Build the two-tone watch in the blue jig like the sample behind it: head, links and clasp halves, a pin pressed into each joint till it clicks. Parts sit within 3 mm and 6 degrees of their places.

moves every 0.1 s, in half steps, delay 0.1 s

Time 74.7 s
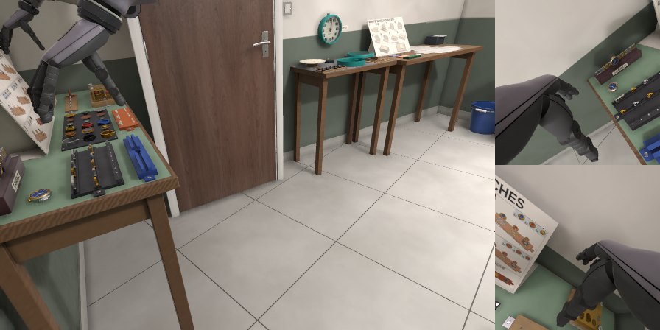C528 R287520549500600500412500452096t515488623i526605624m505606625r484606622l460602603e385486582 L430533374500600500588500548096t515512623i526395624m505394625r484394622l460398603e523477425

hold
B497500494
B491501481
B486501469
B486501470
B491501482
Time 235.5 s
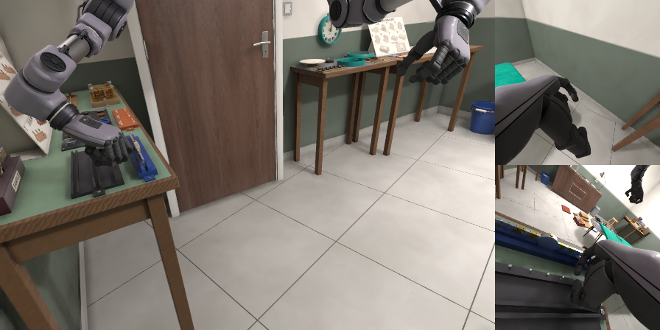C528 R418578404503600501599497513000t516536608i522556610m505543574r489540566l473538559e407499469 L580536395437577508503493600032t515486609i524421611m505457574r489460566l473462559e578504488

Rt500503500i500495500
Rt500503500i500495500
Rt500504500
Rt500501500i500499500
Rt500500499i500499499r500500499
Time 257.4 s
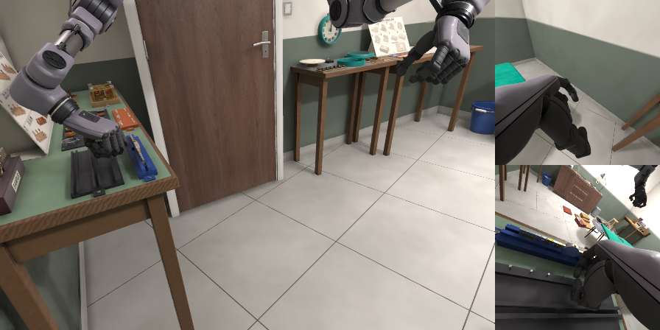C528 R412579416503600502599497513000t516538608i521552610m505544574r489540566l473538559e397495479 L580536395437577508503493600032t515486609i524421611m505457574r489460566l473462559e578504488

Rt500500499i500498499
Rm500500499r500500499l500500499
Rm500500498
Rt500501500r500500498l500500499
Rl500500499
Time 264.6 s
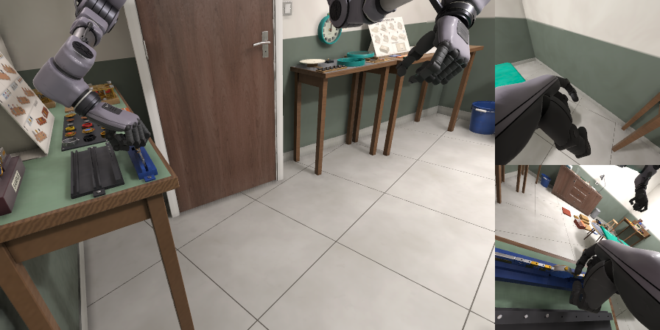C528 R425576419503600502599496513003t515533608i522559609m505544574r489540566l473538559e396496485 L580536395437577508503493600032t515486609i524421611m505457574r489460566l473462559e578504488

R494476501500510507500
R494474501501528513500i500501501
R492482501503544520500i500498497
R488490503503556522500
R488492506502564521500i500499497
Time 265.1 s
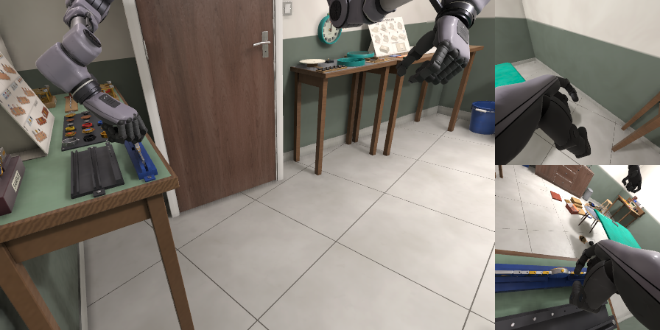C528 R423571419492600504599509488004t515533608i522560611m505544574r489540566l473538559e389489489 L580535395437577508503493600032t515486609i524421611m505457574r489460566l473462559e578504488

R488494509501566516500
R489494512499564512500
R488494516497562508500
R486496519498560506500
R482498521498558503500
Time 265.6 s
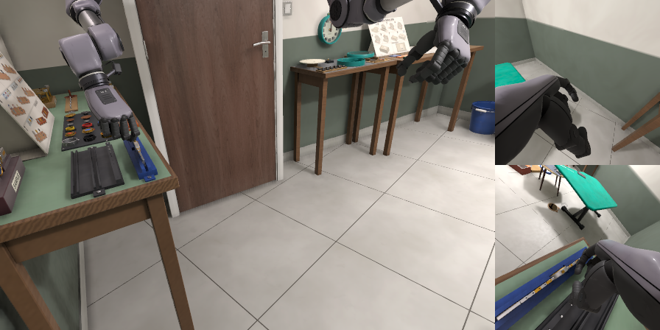C528 R419569423484598512574519436004t515533608i522560609m505544574r489540566l473538559e382481498 L580535395437577508503493600032t515486609i524421611m505457574r489460566l473462559e578504488

R481498523498560503500
R478498523498558503500
R476500522498560503500
R473500523496566505500
R469502525496574505500
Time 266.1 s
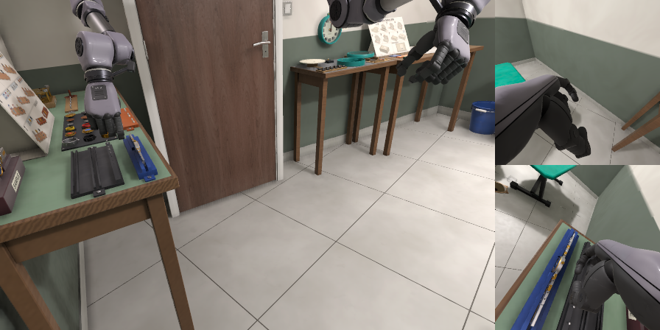C528 R413568429489598517528520406004t515533608i522560609m505544574r489540566l473538559e380477507 L580536395437577508503493600032t515486609i524421611m505457574r489460566l473462559e578504488

R464504528494582505500
R460504528491590506500
R459504529488596506500
R459506532485600507500
R462508534484600508500
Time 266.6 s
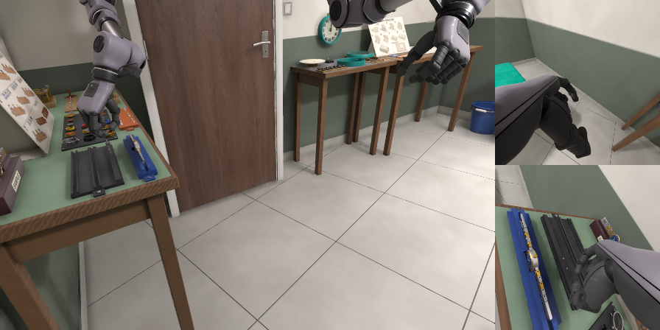C528 R403569436499599514449512414004t515533608i522560609m505544574r489540566l473538559e384482518 L580536395437577508503493600032t515486609i524421611m505457574r489460566l473462559e578504488

R467508535484598508500
R475510534484592508500
R482512531487580508500
R491520523491556506500
R496528512495530504500
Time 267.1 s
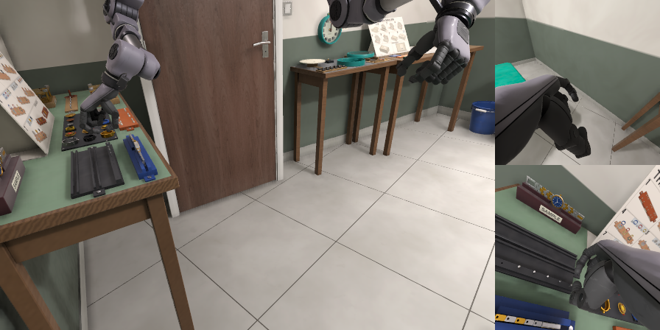C528 R396572444499600500402498478004t515533608i522560609m505544574r489540566l473538559e398496525 L580536395437577508503493600032t515486609i524421611m505457574r489460566l473462559e578504488

R498534506499514502500
R499532502
R501518498
hold
R500500500
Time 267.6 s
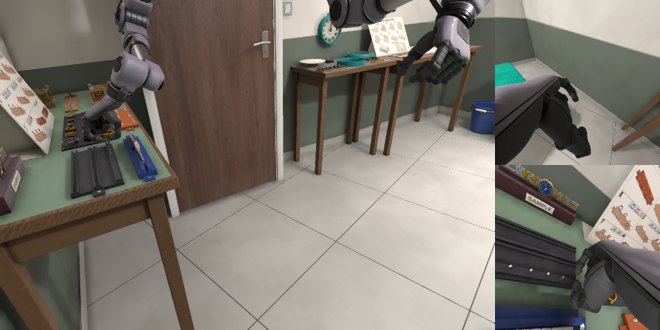C528 R396579445497600499401497487004t515533608i522560609m505544574r489540566l473538559e405502525 L580536395437577508503493600032t515486609i524421611m505457574r489460566l473462559e578504488

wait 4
Rt500503500i500497500
Rt500504500i499495500
Rt500504500
Rt500503500i499495500
Rt500503500i499495500
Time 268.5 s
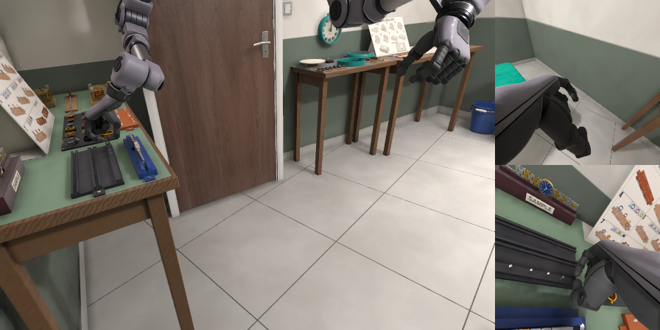C528 R395579445497600499401497487000t515537608i522555609m505544574r489540566l473538559e405502525 L580536395437577508503493600032t515486609i524421611m505457574r489460566l473462559e578504488

Rt500503500i499495500
Rt500503500
Rt500501500
Ri500499499m500500499r500500499
Rm500500498l500500499
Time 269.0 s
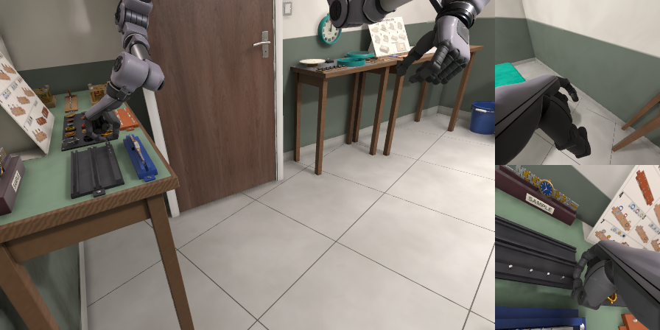C528 R395578445497600499401497487000t515539609i521551610m505544574r489540566l473538559e405502525 L580536395437577508503493600032t515486609i524421611m505457574r489460566l473462559e578504488

Rr500501498l500500498
hold
hold
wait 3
R500496500
R500486500
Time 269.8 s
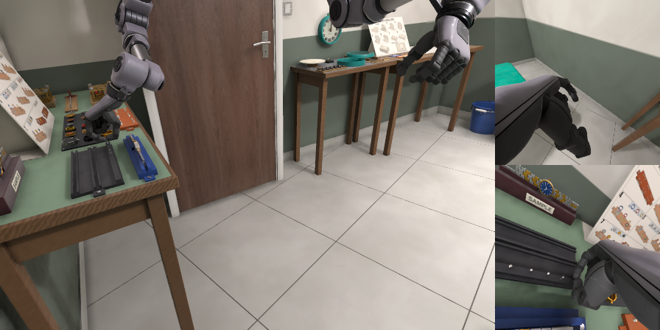C528 R396578445497600499401497487000t515539608i521551610m505544572r489541564l473538557e405502525 L580536395437577508503493600032t515486609i524421611m505457574r489460566l473462559e578504488

R500472500
R500462500
R516460495
R545466486
R566478481
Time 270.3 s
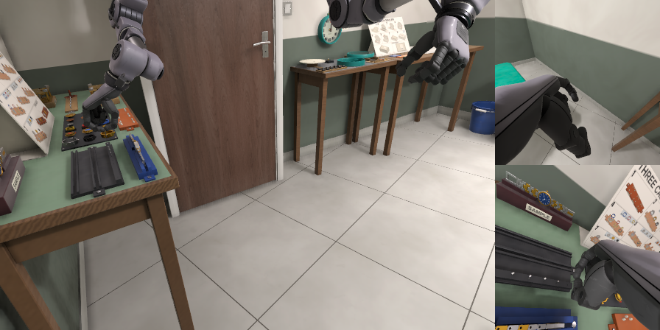C528 R398570445497600499401497487000t515539608i521551610m505544572r489541564l473538557e401499525 L579536395437577508503493600032t515486609i524421611m505457574r489460566l473462559e578504488

R570492479
R555502483
R534510488
R516510495
R506506499
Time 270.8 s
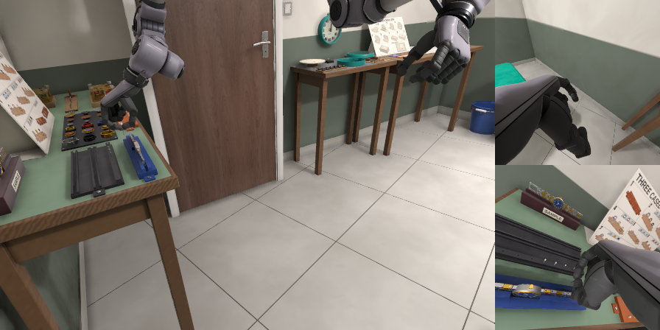C528 R412569441497600499401497487000t515539608i521551610m505544572r489541564l473538557e418511524 L580536395437577508503493600032t515486609i524421611m505457574r489460566l473462559e578504488

hold
hold
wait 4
R508502506501500498500
R516502512502500497500
R516504512501500496500
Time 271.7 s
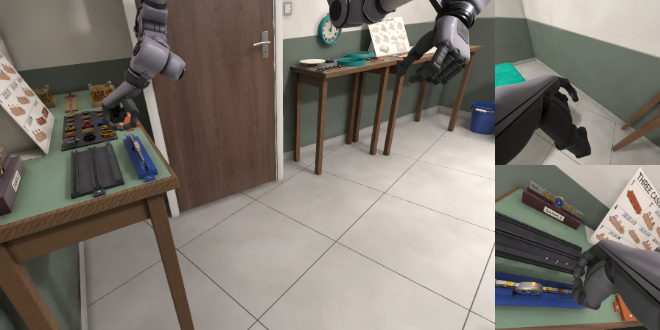C528 R413570441498600499401498487000t515539608i521551610m505544572r489541564l473538557e420512524 L580536395437577508503493600032t515486609i524421611m505457574r489460566l473462559e578504488

R508504506
R503504502501500498500
R502506501
R500508500
R500508500
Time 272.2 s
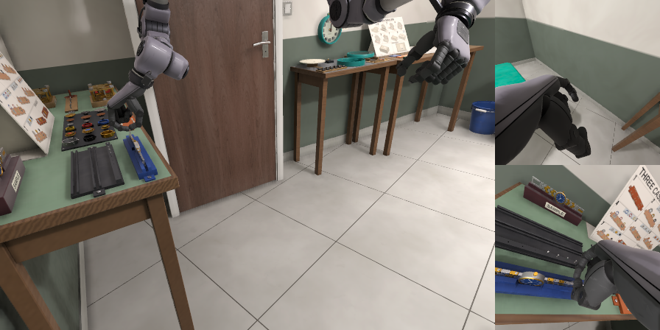C528 R415571443500600500401500487000t515539608i521551610m505544572r489541564l473538557e422512526 L580536395437577508503493600032t515486609i524421611m505457574r489460566l473462559e578504488

hold
hold
hold
hold
R500502500t501503498i500496498m500500499r500500499
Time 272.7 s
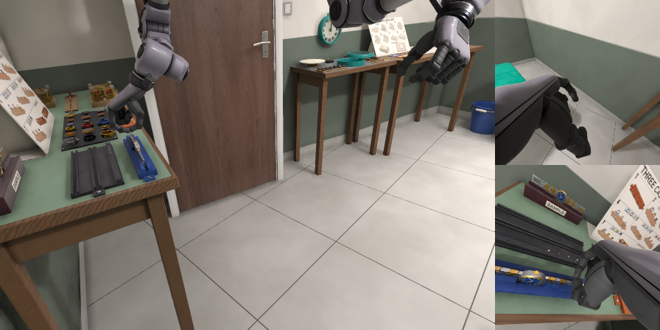C528 R415572443500600500401500487000t515539608i521551610m505544572r489541564l473538557e423512526 L580536395437577508503493600032t515486609i524421611m505457574r489460566l473462559e578504488

R501504498t501504498m500500497r500500498l500501498
R501506498r500500497
R500508500i500496497m500500497
R500510503l500500499
R502510501
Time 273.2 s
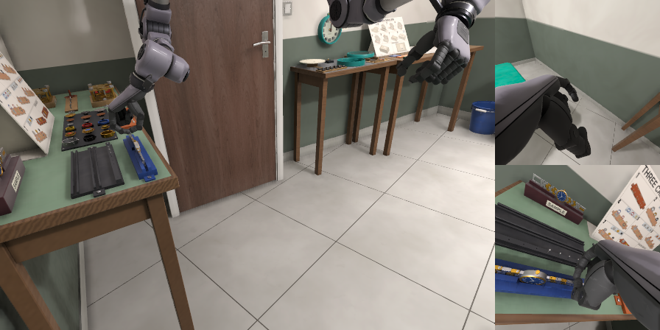C528 R415573443500600500401500487000t515539608i521550610m505544569r489541561l473539556e423513525 L580536395437577508503493600032t515486609i524421611m505457574r489460566l473462559e578504488

Rm500500499r500501499l500500499
Ri500496498m500500499
Rm500500499r500501499l500501499
Rr500500499
Rm500500499
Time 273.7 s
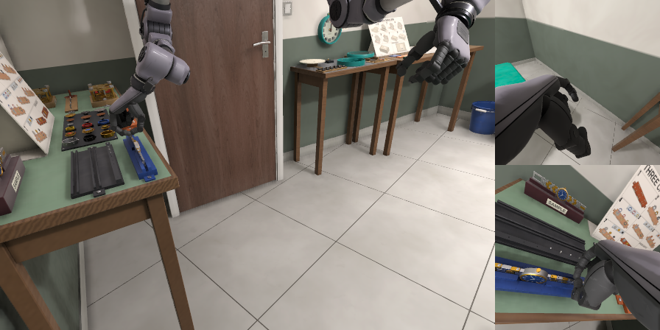C528 R416574443500600500401500487000t515539608i521550610m505544567r488542560l473539554e424513525 L580536395437577508503493600032t515486609i524421611m505457574r489460566l473462559e578504488

hold
hold
hold
hold
hold
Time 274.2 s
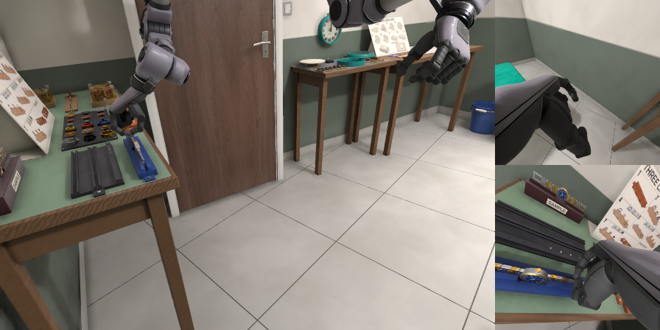C528 R416574443500600500401500487000t515539608i521550610m505544566r488542559l472539554e424513525 L580536395437577508503493600032t515486609i524421611m505457574r489460566l473462559e578504488

hold
hold
hold
hold
hold
R498498499t501502499i500498499
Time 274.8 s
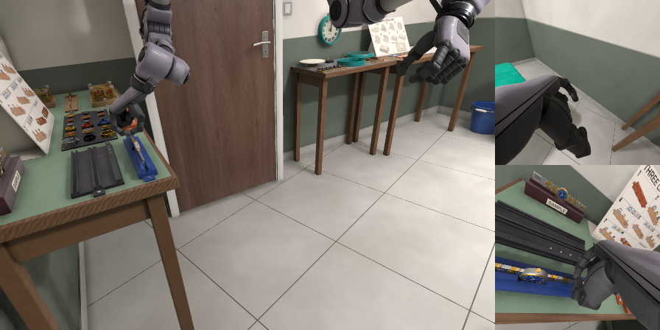C528 R416574443500600500401500487000t515539608i521550610m505544566r488542559l472539554e424513525 L580536395437577508503493600032t515486609i524421611m505457574r489460566l473462559e578504488

Rt500501500i500499500
Rt500499500i500501500
hold
Rt500498500i500502500
Rt500498500
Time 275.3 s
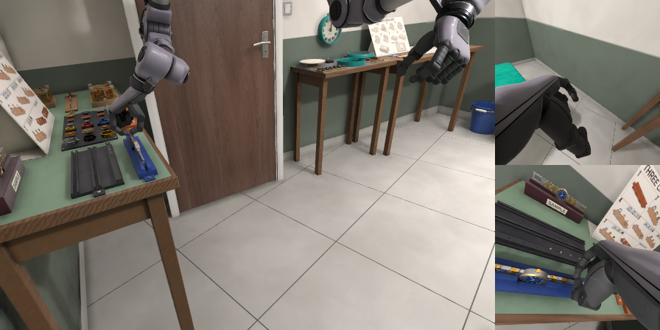C528 R415574443500600500401500487000t515538608i521551610m505544566r488542559l472539554e424513525 L580536395437577508503493600032t515486609i524421611m505457574r489460566l473462559e578504488

Rt500497500i500503500
Rt500494500i501509500m500500502r500499502l500499502
Rt500496500i501510499m500500505r500499504l500499503
Ri501506499m500500506r500499505l500499504
R502500501i500501500m500500505r500500504l500499503
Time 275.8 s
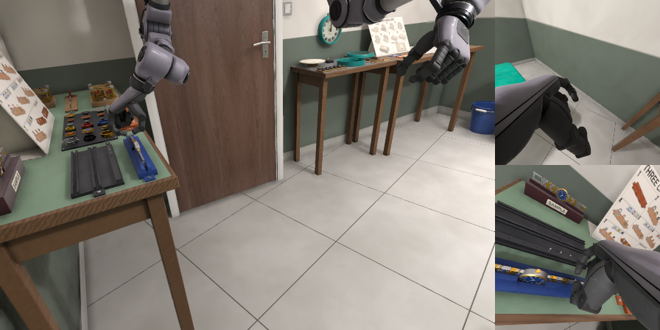C528 R415574443500600500401500487004t515533608i522561609m505543570r489540562l473538556e424513525 L580536395437577508503493600032t515486609i524421611m505457574r489460566l473462559e578504488

R508496506499500502500t501501500i500498501r500500503l500499502
R514494508498500503500
R517498507498500503500i500499500m500500501l500500501
R514506505
R508512503500500503500
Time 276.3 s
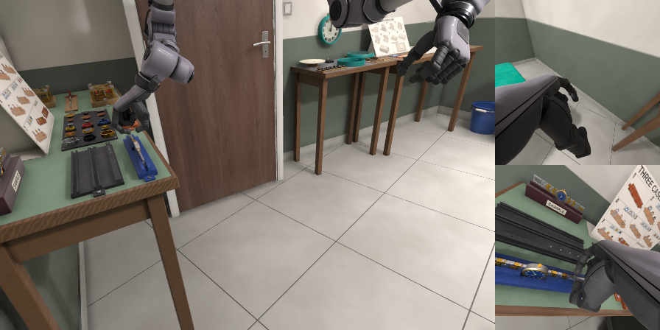C528 R418573444498600499401498487003t516534608i522560610m505543574r489540566l473538559e427514527 L580536395437577508503493600032t515486609i524421611m505457574r489460566l473462559e578504488

R503514502
R502518504
R502518504
R502516504i500502503
R503510502
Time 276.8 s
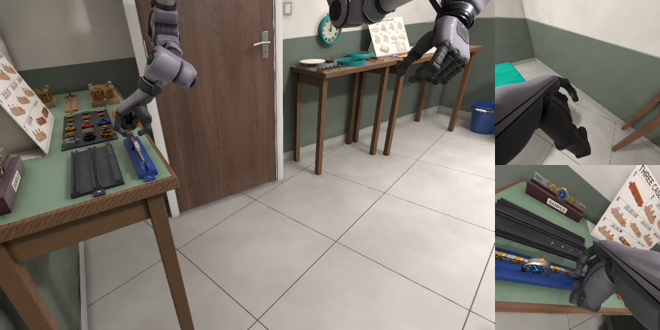C528 R419576444497600498401496487002t516534608i522558607m505543574r489540566l473538559e430514528 L580536395437577508503493600032t515486609i524421611m505457574r489460566l473462559e578504488

hold
Ri500503504
hold
R500506503
R496494502i500504504
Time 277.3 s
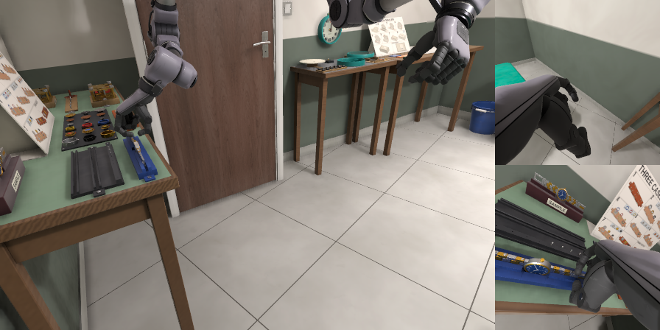C528 R419576444497600498401496487002t516534608i522558608m505543574r489540566l473538559e430514528 L579536395437577508503493600032t515486609i524421611m505457574r489460566l473462559e578504488

R487482498
R459484492
R432490485i500499499
R423496483i500498498
R427500484i500498498
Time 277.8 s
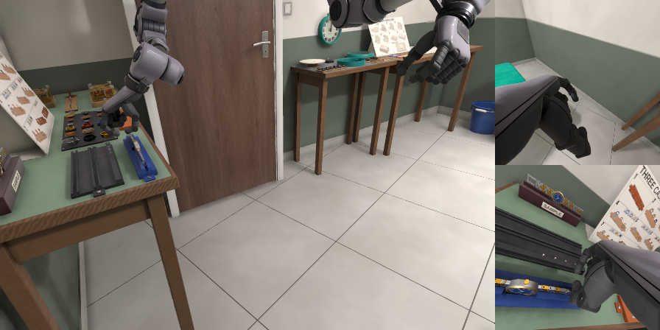C528 R408573442497600499401497487004t516534608i522561611m505543574r489540566l473538559e419511525 L580536395437577508503493600032t515486609i524421611m505457574r489460566l473462559e578504488

R448510489
R470518493
R488524499
R498526499
R502518501
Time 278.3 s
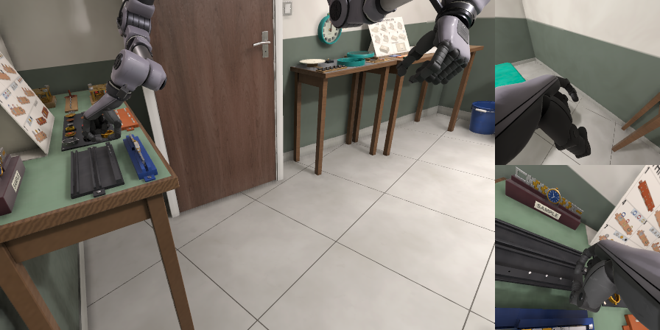C528 R398577440497600499401497487003t516534608i522560610m505543574r489540566l473538559e408506521 L580536395437577508503493600032t515486609i524421611m505457574r489460566l473462559e578504488

hold
hold
hold
hold
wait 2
R498496499
